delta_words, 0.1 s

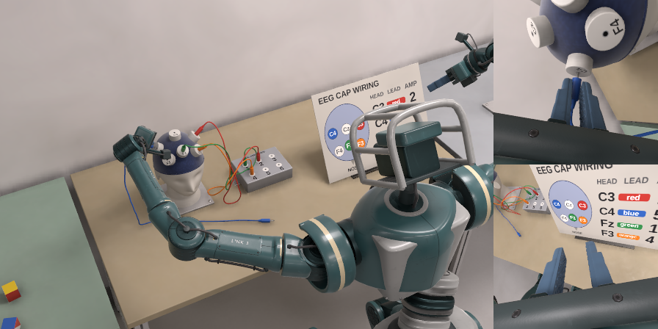R 519 991 1472, -64 71 27, 59 24 77, 27. L -326 1091 1350, 7 60 80, -46 73 -51, 11. Base. Camera 2116, -2 66 75, 100 3 0

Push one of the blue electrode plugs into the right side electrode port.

R right 0 L right 8 down 8 away 4 tipaway 0 close 11 B500500500
